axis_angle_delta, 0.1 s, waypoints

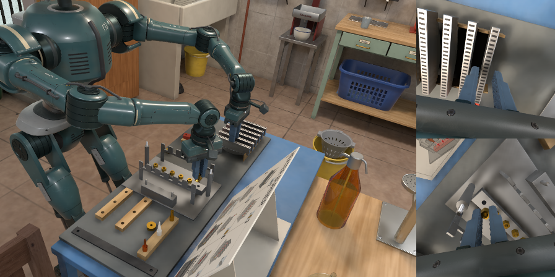R 547 -34 90, 0 0 -100, -51 -86 0, 13. L 545 220 87, 0 0 -100, 0 -100 0, 22. Base. Camera 901 -760 759, -35 75 -56, 87 48 10

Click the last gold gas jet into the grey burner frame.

right position: 0.2 0.2 -1.9; rotation: 0.23 -0.72 0.65 0.5; gripper: 0.0
left position: 0.0 0.0 0.0; rotation: -0.85 0.48 0.22 0.2
base: 0.0 0.0 0.0
